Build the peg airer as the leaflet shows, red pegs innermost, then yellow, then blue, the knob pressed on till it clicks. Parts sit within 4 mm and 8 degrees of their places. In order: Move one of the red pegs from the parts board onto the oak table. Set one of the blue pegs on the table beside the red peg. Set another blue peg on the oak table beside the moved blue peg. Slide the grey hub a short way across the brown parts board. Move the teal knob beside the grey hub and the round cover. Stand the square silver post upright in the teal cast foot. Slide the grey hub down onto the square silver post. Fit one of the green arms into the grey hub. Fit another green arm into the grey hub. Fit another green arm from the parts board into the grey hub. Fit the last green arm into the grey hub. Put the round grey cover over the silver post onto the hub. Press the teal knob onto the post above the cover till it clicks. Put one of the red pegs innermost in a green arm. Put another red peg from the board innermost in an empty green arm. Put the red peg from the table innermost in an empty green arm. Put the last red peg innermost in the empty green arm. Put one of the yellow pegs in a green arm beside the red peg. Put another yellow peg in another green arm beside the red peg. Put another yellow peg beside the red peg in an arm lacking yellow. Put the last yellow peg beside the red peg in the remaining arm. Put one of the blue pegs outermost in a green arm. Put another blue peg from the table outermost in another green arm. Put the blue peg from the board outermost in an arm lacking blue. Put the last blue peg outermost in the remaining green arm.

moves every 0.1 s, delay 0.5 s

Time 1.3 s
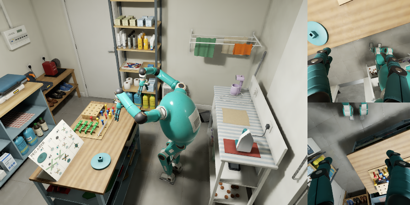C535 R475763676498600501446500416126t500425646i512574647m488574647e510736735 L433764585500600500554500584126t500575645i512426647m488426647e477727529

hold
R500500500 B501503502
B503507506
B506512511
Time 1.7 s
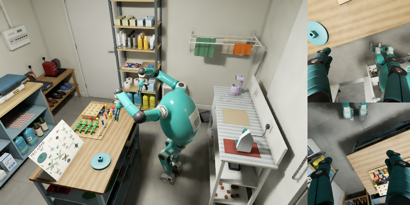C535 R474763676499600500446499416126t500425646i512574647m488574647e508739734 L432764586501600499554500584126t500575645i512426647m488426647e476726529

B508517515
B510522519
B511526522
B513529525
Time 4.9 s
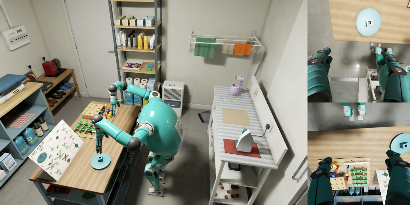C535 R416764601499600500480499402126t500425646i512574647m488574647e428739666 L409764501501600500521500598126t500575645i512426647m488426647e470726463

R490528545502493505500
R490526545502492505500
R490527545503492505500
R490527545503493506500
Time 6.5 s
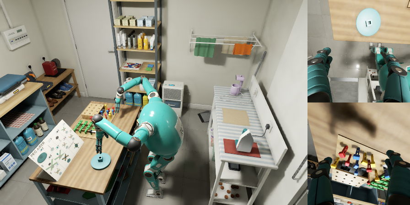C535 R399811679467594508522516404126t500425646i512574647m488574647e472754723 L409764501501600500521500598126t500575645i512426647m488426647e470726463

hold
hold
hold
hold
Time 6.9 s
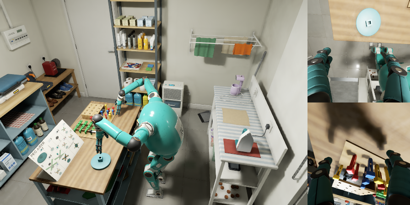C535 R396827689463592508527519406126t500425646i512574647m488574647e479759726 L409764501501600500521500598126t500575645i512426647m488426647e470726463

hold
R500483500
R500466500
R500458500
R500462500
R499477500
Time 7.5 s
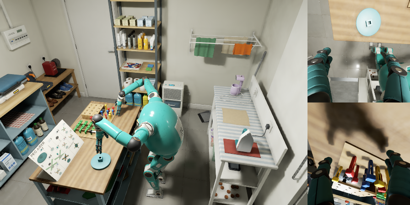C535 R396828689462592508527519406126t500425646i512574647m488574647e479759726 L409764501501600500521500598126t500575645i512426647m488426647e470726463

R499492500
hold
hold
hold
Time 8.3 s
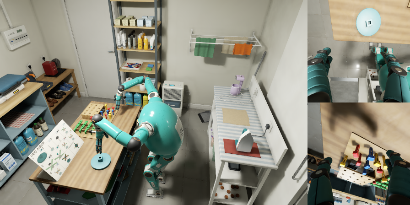C535 R396810689462592508527519406126t500425646i512574647m488574647e481753726 L409764501501600500521500598126t500575645i512426647m488426647e470726463

R488495487495504506500
R485492484494505507500e493498498
R482489480492506509500e491494496
R479486476490506511500e491494496
R473482473488505514500e488495494
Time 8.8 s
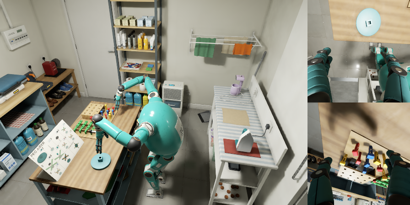C535 R395809688460591508525519405126t500425646i512574647m488574647e480752725 L409764501500600500521500598126t500575645i512426647m488426647e470726463

R464477475488503518500e489496495
R456472480491499523500e490499496
R454471488495495525500e491505497
R454468491498491526500e491506497
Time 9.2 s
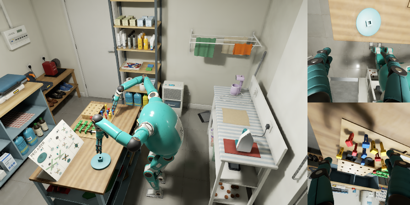C535 R388806681451587503516512402126t500425646i512574647m488574647e477752724 L409764501501600500521500598126t500575645i512426647m488426647e470726463

R458466491500488527500e492505497
R464466487502486527500e492505497
R471469484504483526500e493508498
R478473480506480525500e491510497
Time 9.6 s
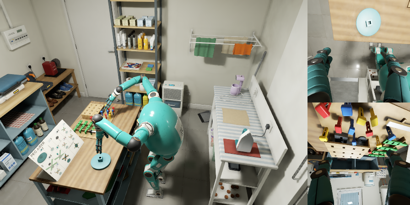C535 R373796671430571492511500401126t500425646i512574647m488574647e472750722 L409764501501600500521500598126t500575645i512426647m488426647e470726463

R486480477507478523500e490509496
R495488474509477520500e492509497
R502498472512475517500
R508512473515474513500
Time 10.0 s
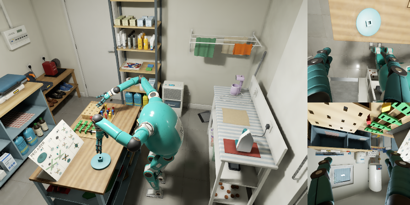C535 R354781666411540479526507404126t500425646i512574647m488574647e468752721 L409764501501600500521500598126t500575645i512426647m488426647e470726463

R514521476517473509500e491507495
R518529480519473505500e490505494
R520528484519474500500e489502493
R521523489518477494500e489496492
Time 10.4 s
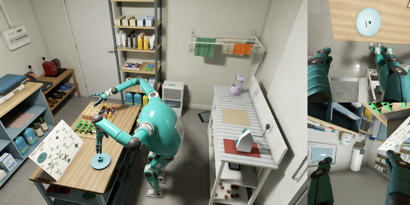C535 R348771655413514453549529418126t500425646i512574647m488574647e464755719 L409764501501600500521500598126t500575645i512426647m488426647e470726463

R519517496518481489500e490489491
R517517504520485486500e488487489
R515518514523490485500e489487490
R513517523524494484500e490486490
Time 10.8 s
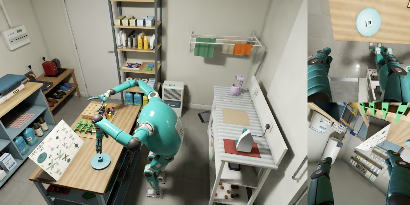C535 R354779644435519426569554453126t500425646i512574647m488574647e460759717 L409764501500600500521500598126t500575645i512426647m488426647e470726463

R511516530525498483500e491488490
R509510535525501484500e491486489
R508507538525504486500e492487490
R507503540525507487500e493489491
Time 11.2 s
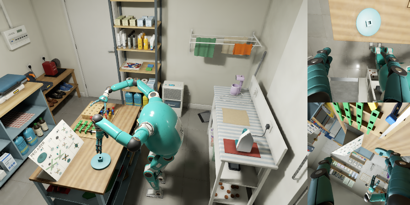C535 R362789642463547420586551490126t500425646i512574647m488574647e455756713 L409764501501600500521500598126t500575645i512426647m488426647e470726463

R506499539523509488500e494489491
R505495536521510490500e495491492
R505491533519510492500
R506492530516510493500
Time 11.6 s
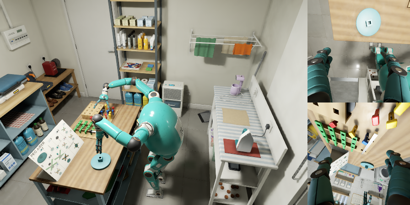C535 R368796655481579442596528507126t500425646i512574647m488574647e451750709 L409764501501600500521500598126t500575645i512426647m488426647e470726463

R505491526514509495500e496494495
R504492520512507496500
R503494515509506497500
R502495510506504498500
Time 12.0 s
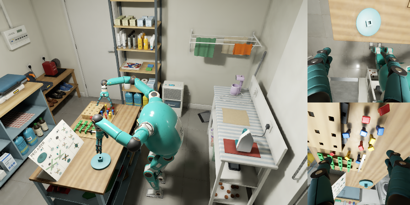C535 R371796672491596473600509501126t500425646i512574647m488574647e448746706 L409764501501600500521500598126t500575645i512426647m488426647e470726463

R502497506503502498500
hold
R500500500
hold
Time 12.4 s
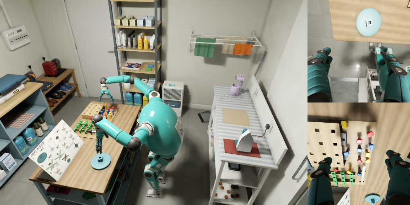C535 R374793684498600494599501488126t500425646i512574647m488574647e447743704 L409764501501600500521500598126t500575645i512426647m488426647e470726463

hold
R500503500500487500500t500506500i500494500m500494500
R500506500500473500500t500512500i500488500m500488500
R500507500500468500500i500489500m500489500
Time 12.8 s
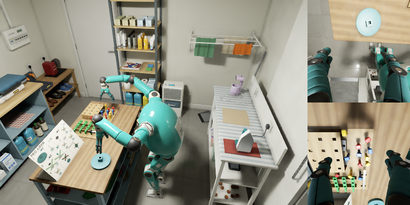C535 R374792687500600500599500484126t500425646i512574647m488574647e447742703 L409764501501600500521500598126t500575645i512426647m488426647e470726463

R500507500499468500500t500510499i500489499m500489499
R500507500499468500500t500507500i500489500m500489500
R500507500500467500500t500506500i500489500m500489500
R500507500500467500500t500506500i500488500m500488500
R500508500499468500500t500506500i500489500m500489500
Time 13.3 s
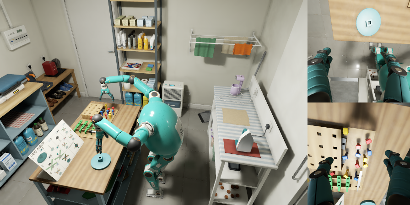C535 R374793687500600500600500504120t500431646i512568647m488568647e447743703 L409764501501600500521500598126t500575645i512426647m488426647e470726463

R500507500499468500500t500507500i500489500m500489500
R500507500500468500500t500508500i500488500m500488500
R500507500500468500500t500509500i500488500m500488500
R500507500500467500500t500509500i500488500m500488500
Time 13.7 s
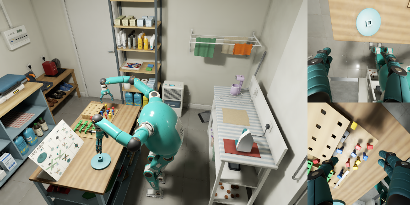C535 R374796687500600500587500550095t500441646i512554647m488554647e447745704 L409764501501600500521500598126t500575645i512426647m488426647e470726463

R500507500499467500500t500509500i500488500m500488500
R500507500499468500500t500509500i500495500m500495500
R500507500500468500500t500511500i500494500m500494500
R500507500500468500500t500512500
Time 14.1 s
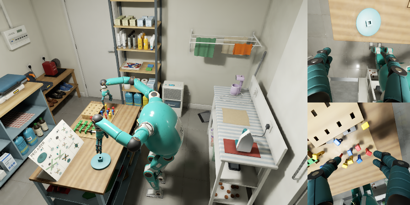C535 R374799687500600500554500584075t500449646i512541647m488541647e447747704 L409764501501600500521500598126t500575645i512426647m488426647e470726463

R500508500500467500500t500505500i500499500m500499500
R500507500500468500500t500506498i500494498m500494498e501501501
R500507499499468500500t500504500i500499500m500499500
R500507500499468500500t500506499i500496499m500496499
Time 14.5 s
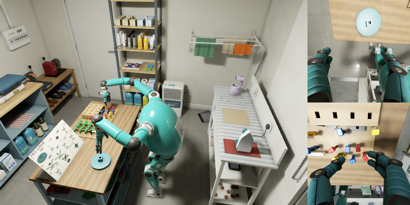C535 R374802687500600500508500600051t500460646i512528647m488528647e447749705 L409764501501600500521500598126t500575645i512426647m488426647e470726463

R500507500500468500500t500511498i500493499m500493499
R500507500500468500500t500501500i500502500m500502500
R500507500500467500500i500503501m500503501
R500507500500468500500
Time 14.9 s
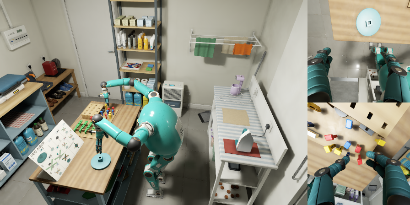C535 R374805687500600501461499592039t500469646i512525647m488525647e447751705 L409764501501600500521500598126t500575645i512426647m488426647e470726463

R500507500500468500500
R500507500499470500500
R500504500499481500500
R500501500500493500500
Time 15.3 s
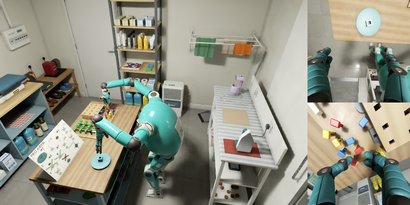C535 R374808687500600500423500564025t500478644i512520646m488520646e447753706 L409764501501600500521500598126t500575645i512426647m488426647e470726463

hold
hold
hold
hold
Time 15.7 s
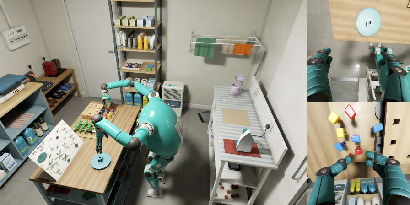C535 R374811687499600500402499522033t500474645i512524647m488524647e447755706 L409764501501600500521500598126t500575645i512426647m488426647e470726463

hold
R500510499500499500500
R500519498500497500500
R501521498
R500516499
R500512500
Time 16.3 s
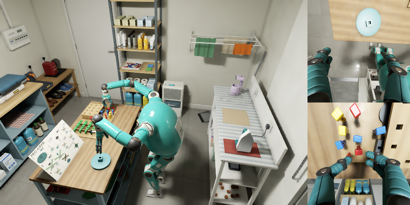C535 R374811687499600500401499516033t500474645i512524647m488524647e447755706 L409764501501600500521500598126t500575645i512426647m488426647e470726463

R500509501
R500505500
R500502500
hold
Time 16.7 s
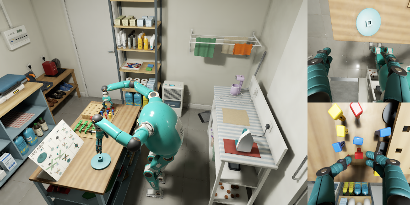C535 R374817687500600500401500513033t500474645i512524647m488524647e447758707 L409764501501600500521500598126t500575645i512426647m488426647e470726463

hold
hold
Rt500508500i500495500m500495500
Rt500509500
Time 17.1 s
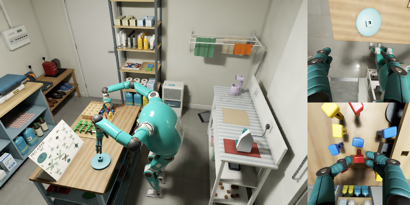C535 R374822687499600500401499513033t500474645i512524647m488524647e446760707 L409764501501600500521500598126t500575645i512426647m488426647e470726463

Rt500504500i500495500m500495500
Rt500504500i500494500m500494500
Rt500502499i500498499m500498499
Rt500508497i500495498m500495498
Rt500512496i500492497m500492497
Rt500512496i500491497m500491497
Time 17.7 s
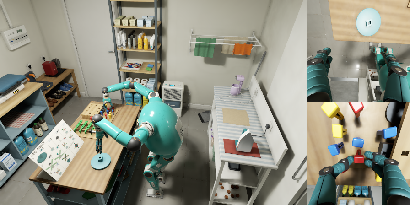C535 R374822687499600500401499513023t500481645i512521647m488521647e446760707 L409764501501600500521500598126t500575645i512426647m488426647e470726463

R500488500t500512496i500491497m500490497
R500467500i500490497e502482499
R499451499
R500448499
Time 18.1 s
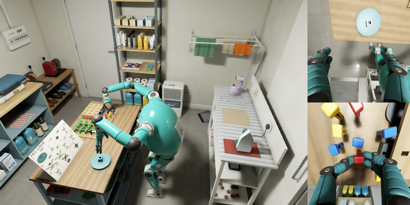C535 R374822687499600500401499513020t500482645i512519646m488519646e446760707 L409764501501600500521500598126t500575645i512426647m488426647e470726463

R503455491500503500500
R508464479500509500500
R513481468500514500500
R515499461500517500500t500511496i500495498m500488496
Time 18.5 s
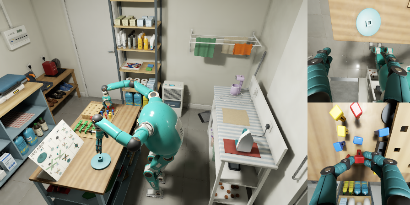C535 R374812687499600500401499513018t500483645i512518646m488519646e447756707 L409764501501600500521500598126t500575645i512426647m488426647e470726463

R516512458500518499500t500506498i500501500m500491497
R516516457500518499500
R517517457500518499500i500501501e494502494
R517517457499518500500e492501492
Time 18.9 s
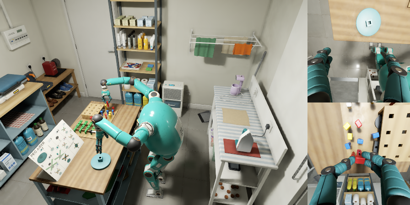C535 R377795680499600500402499522015t500484644i512513645m488519647e447748705 L409764501501600500521500598126t500575645i512426647m488426647e470726463

R517516457499518500500e491501490
R517516457500519500500t500505498
R516515457500519500500
R517517457500518499500i500501500m500492497
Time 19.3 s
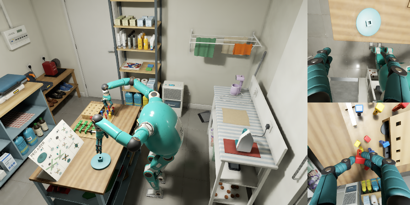C535 R383799662499600501412499547015t500484645i512514645m488519647e446748704 L409764501501600500521500598126t500575645i512426647m488426647e470726463

R515519462499516499500m500492498
R512525470499513500500
R507523481500509500500
R503513492
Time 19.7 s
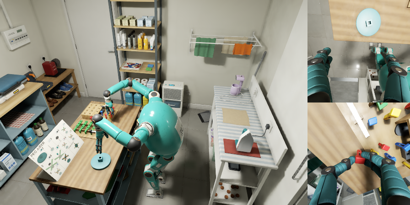C535 R390806644499600500428499569015t500484645i512514646m488519647e442748699 L409764501501600500521500598126t500575645i512426647m488426647e470726463

hold
hold
R501499500
hold
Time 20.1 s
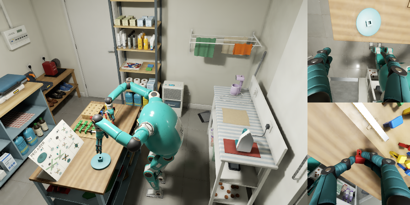C535 R396816629500600500444500583015t500484645i512514645m488519647e436752692 L409764501501600500521500598126t500575645i512426647m488426647e470726463

hold
hold
R500502499502493501500
R500505498503487501500
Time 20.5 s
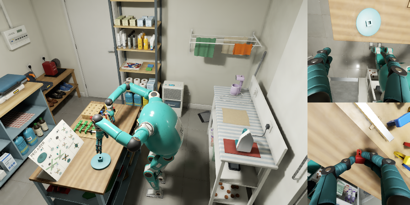C535 R396817628500600500446500584015t500484645i512514645m488519647e435753691 L409764501501600500521500598126t500575645i512426647m488426647e470726463

R500506497504486501500
R500506498504488501500
R500508499502492500500
R500511500501497500500
R500511501
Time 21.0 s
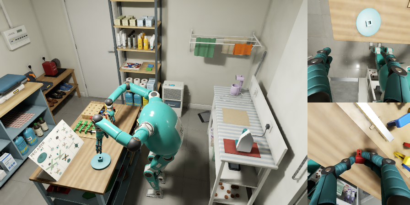C535 R396818627500600501442499582015t500484645i512514645m488519647e434753691 L409764501501600500521500598126t500575645i512426647m488426647e470726463

R501508500
R500504500
hold
hold
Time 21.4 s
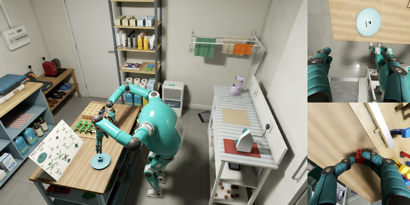C535 R396820627498600506429495570015t500484645i512514645m488519647e433754688 L409764501501600500521500598126t500575645i512426647m488426647e470726463

hold
Rt500502499m500495498
Rt500499500m500499500
Rt500498500i500502500m500502500
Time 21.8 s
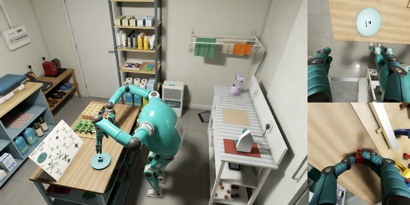C535 R396824627498600506429494570015t500484645i512514645m488519647e433756688 L409764501501600500521500598126t500575645i512426647m488426647e470726463

Rt500497500i500503500m500503500
Rt500497500i500505500m500504500
Rt500494501i500508501m500506500
Rt500494501i500507501m500503500
Rt500495501i500506501
Rt500497500
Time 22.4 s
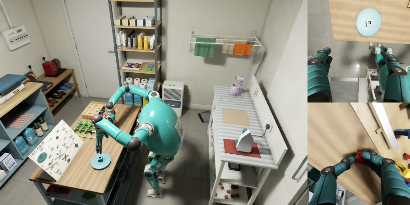C535 R396824627498600506429494570017t500483645i512514645m488520647e433756688 L409764501501600500521500598126t500575645i512426647m488426647e470726463

Rt500498500
hold
Ri500501500
hold
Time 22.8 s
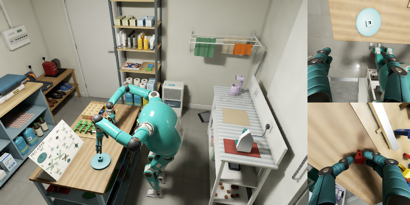C535 R396824627498600506429494570029t500477645i512521646m488525647e433756688 L409764501501600500521500598126t500575645i512426647m488426647e470726463

hold
R500493500
R500482500e501487499
R500480500
R501489500
hold
R500500500
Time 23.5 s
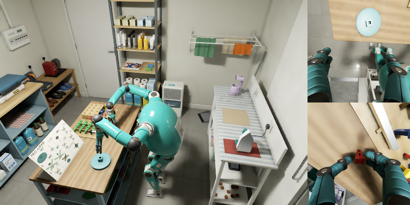C535 R396824627498600506429494570034t500474646i512525646m488525647e433756688 L409764501501600500521500598126t500575645i512426647m488426647e470726463

hold
R495497509500506500500t500502500i500499500m500498500
R487491525499516500500t500506498i500496499m500495498
R481489538498525500500t500502500i500499500m500498500
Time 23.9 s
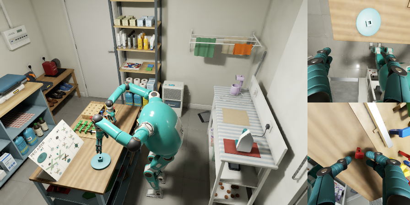C535 R397818627498600506429494570034t500474646i512525646m488525647e433752688 L409764501501600500521500598126t500575645i512426647m488426647e470726463

R478492546498530501500t500506498i500495499m500494498
R476495548499532501500t500500501i500499500m500499500
R475496549499533501500t500504499i500496499m500496499
R476497549499532501500t500497501i500501501m500502501
R476497549499532501500
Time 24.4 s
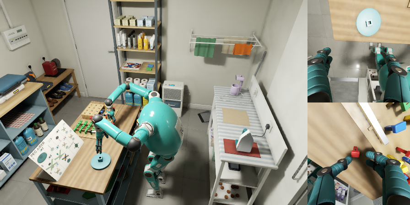C535 R394816631499600506437495578031t500476645i512524646m488524647e435751691 L409764501501600500521500598126t500575645i512426647m488426647e470726463

R477497548499531501500t500497501
R478497545499530500500e504498503
R484497533499522500500
R492498516500511501500
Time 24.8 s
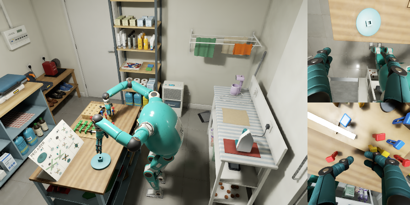C535 R384813652500600503479497598024t500479645i512521646m488520646e441751699 L409764501501600500521500598126t500575645i512426647m488426647e470726463

hold
hold
hold
hold
